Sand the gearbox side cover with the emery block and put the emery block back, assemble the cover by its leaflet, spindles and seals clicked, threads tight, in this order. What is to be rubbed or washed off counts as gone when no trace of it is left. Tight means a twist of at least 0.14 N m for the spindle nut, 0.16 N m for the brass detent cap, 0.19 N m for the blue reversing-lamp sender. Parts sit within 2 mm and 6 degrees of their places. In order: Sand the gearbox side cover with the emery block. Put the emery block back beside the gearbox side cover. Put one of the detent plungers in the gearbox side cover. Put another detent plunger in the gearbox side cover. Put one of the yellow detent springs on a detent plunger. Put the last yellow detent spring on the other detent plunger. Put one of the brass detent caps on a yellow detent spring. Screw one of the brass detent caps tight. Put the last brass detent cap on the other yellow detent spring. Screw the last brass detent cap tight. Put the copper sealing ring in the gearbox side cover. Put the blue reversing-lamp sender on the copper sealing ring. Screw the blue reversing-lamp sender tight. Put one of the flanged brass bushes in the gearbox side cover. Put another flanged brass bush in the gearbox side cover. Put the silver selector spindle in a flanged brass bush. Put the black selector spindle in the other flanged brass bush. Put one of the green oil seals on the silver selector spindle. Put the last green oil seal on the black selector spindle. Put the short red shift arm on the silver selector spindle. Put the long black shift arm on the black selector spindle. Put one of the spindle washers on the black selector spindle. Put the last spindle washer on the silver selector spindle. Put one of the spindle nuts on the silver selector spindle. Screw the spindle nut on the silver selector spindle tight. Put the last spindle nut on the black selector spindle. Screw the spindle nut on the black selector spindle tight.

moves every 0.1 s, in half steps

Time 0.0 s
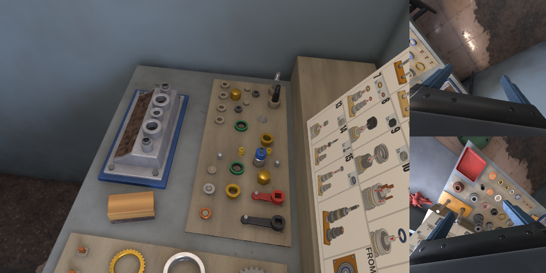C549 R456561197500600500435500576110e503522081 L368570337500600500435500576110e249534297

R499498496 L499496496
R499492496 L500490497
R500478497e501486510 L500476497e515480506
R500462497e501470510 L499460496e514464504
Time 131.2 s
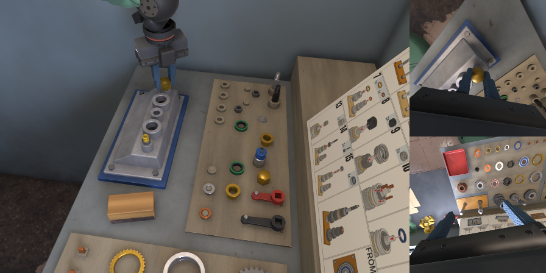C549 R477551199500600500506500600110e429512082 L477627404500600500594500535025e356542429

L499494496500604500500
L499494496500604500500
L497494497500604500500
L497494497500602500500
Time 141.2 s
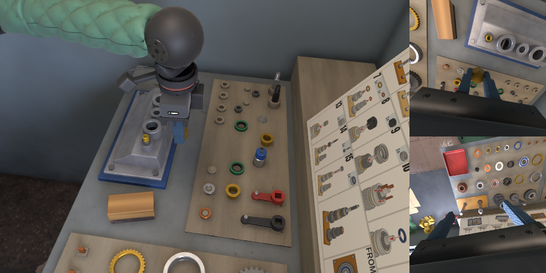C549 R477551199500600500506500600110e429511082 L489619357501600500504500600025e380585418

L460490505500464500500
L460488505500464500500
L461490507498466501500
L461490504498464501500
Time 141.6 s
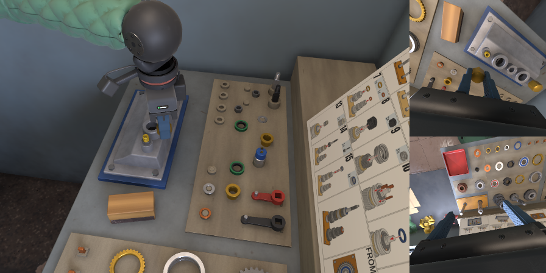C549 R477551199500600500506500600110e429511082 L480617358500600500477500597025e373578422

L461490504500464500500
L463492505500466500500
L463494505500466500500
L470500504500474500500
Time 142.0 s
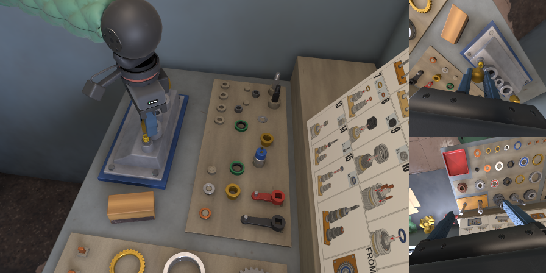C549 R477551199500600500506500600110e429511082 L473617359500600500453500588025e366568425

L478506502500482500500
L487506500500490500500
L494500500
hold
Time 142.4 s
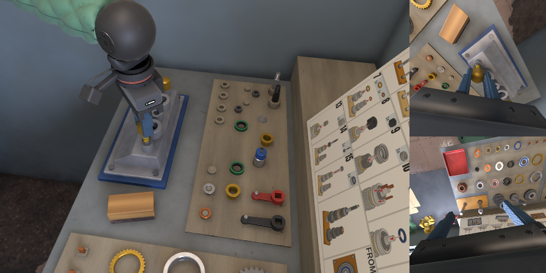C549 R477551199500600500506500600110e429511083 L471618360500600500447500585025e363563426

hold
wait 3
L497498500
hold
L494498500
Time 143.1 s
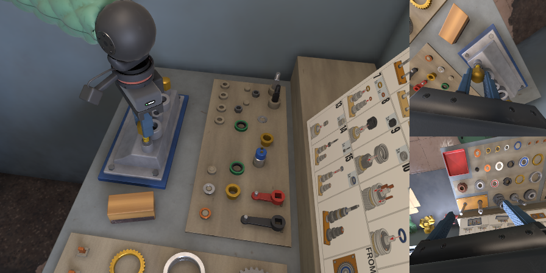C549 R477551199500600500506500600110e429511083 L471618360500600500447500585025e363563426

hold
hold
hold
L496508498
L496522498
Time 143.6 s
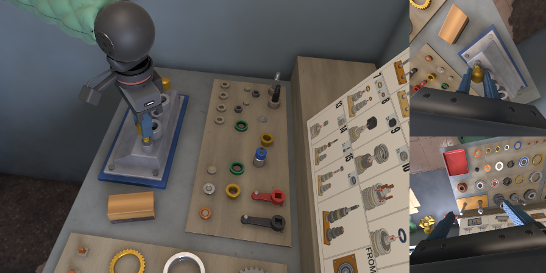C549 R477551199500600500506500600110e429511083 L471619360500600500447500585025e363563427

L496526498
L497520500
L497516500
L496514498
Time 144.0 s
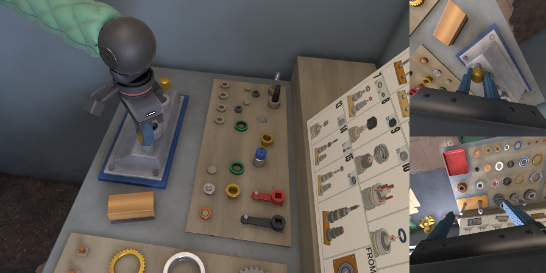C549 R477551199500600500506500600110e429511083 L471625360500600500448500585025e363564426

L496506498
hold
hold
L494500500500544500500
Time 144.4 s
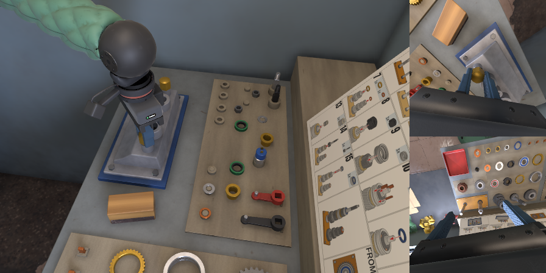C549 R477551199500600500506500600110e429511082 L471626360501600500447500585025e363565426

L494500500501590502500
L494500500501608502500
L494500500500608500500
L494500500501610502500
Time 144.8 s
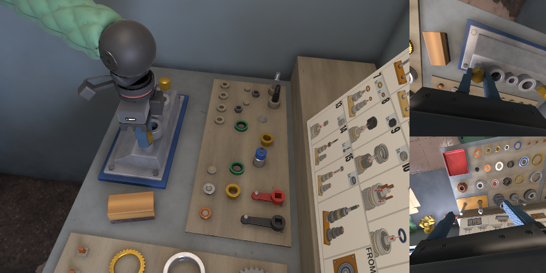C549 R477551199500600500506500600110e429511083 L471626360501600500517500598025e363563427

L494500500501608502500
L496498498500610500500
L494498500501612502500
L493498498501608502500
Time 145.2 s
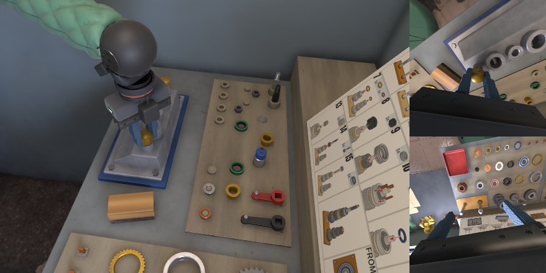C549 R477551199500600500506500600110e429511083 L471626360500600499577500564025e363563427

L493498498500610500500
L493498498500610500500
L493498498502608499500
L493498498502608499500
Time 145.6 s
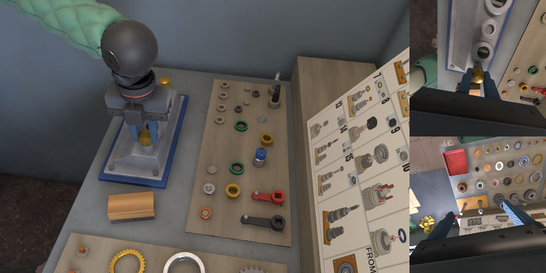C549 R477551199500600500506500600110e429511082 L471626360500600499599500488025e363562427

L493498498500610500500
L493498498500608500500
L493498498500608500500
L493498498500610500500
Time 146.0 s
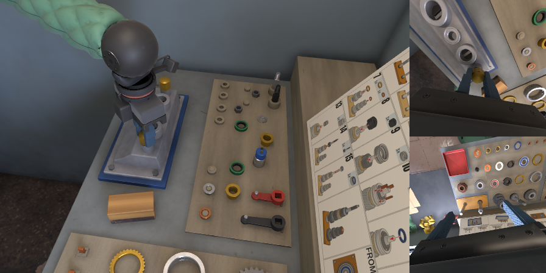C549 R477551199500600500506500600110e429511082 L471626360500600500551500414025e364561427

L493498498500608500500
L493498498500608500500
L493498498500600500500
L493498498500566500500
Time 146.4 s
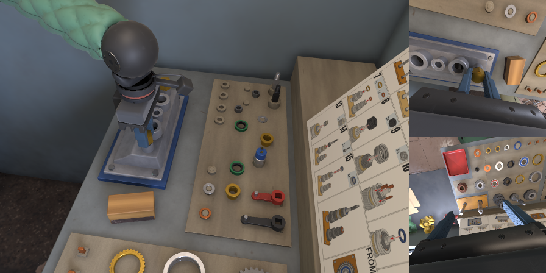C549 R477551199500600500506500600110e429511082 L471626360500600500474500403025e364561427

hold
hold
hold
L493498498500502500510
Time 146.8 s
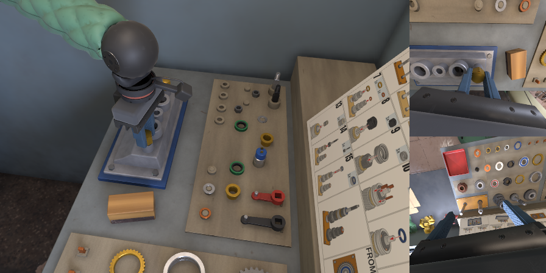C549 R477551199500600500506500600110e429511082 L471626360500600500465500406025e364561427

hold
hold
L497496500
L500496500500476500500
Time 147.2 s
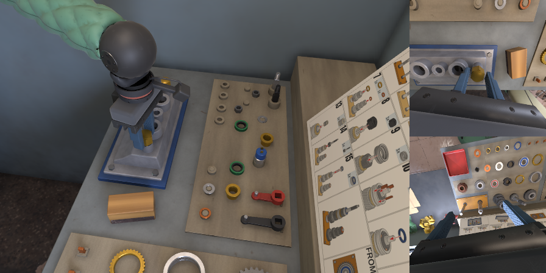C549 R477551199500600500506500600110e429511083 L470626360500600500464500407035e364561427

L499496498500432500500
L497496500500402500500
L497496500502396499500
L497496500502392499500
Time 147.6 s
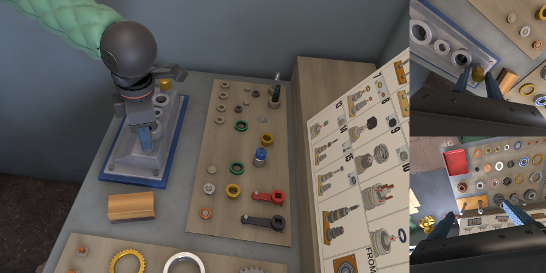C549 R477551199500600500506500600110e429511083 L471626360500600500535500406035e364561427

L497498497500392500500
L499498498500392500500
L497496500500392500500
L497496500500394500500
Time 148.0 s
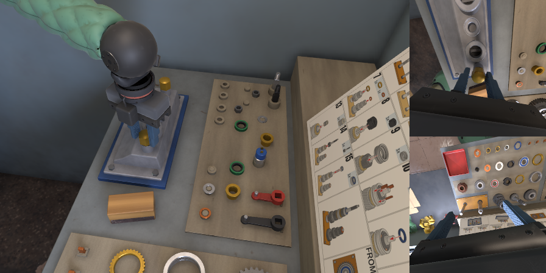C549 R477551199500600500506500600110e429511083 L471626360500600500592500461035e363562427

L496496498500392500500
L497496497500394500500
L499496498500392500500
L497498500500392500500
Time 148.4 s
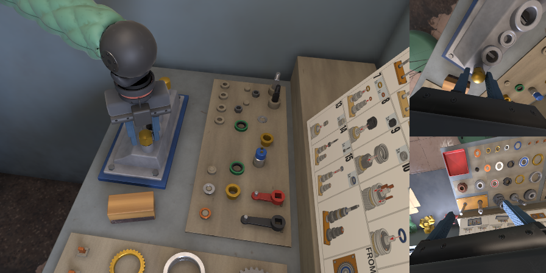C549 R477551199500600500506500600110e429511083 L471626360500600499592500540035e363562427

L497498500500392500500
L497496500500394500500
L497496500500392500500
L496496498500394500500
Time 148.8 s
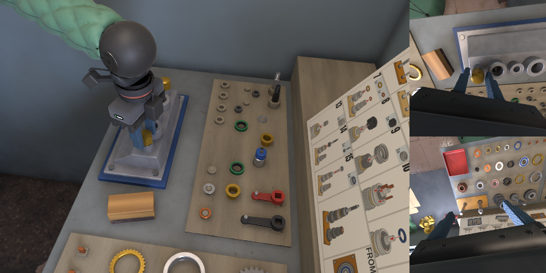C549 R477551199500600500506500600110e429511083 L471626360500600500534500594035e363562427

L497496497500392500500
L499496498500396500500
L497496500500394500500
L497496500500394500500e505538493
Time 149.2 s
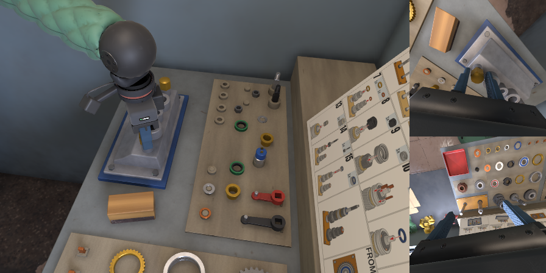C549 R477551199500600500506500600110e429511083 L471626360500600500465500594035e363564426

L497496500500394500500
L496498498500394500500
L497496500500392500500
L497496500500394500500
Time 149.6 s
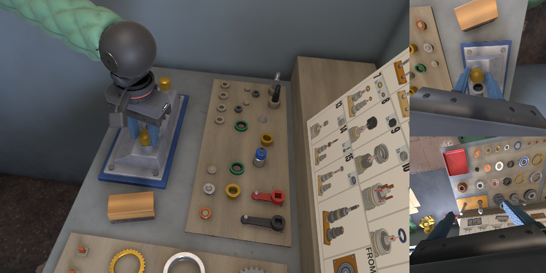C549 R477551199500600500506500600110e429511083 L471626360500600500409500541035e363567426

L497496500500392500500
L496498498500418500500
L496498498500462500500
L497496500
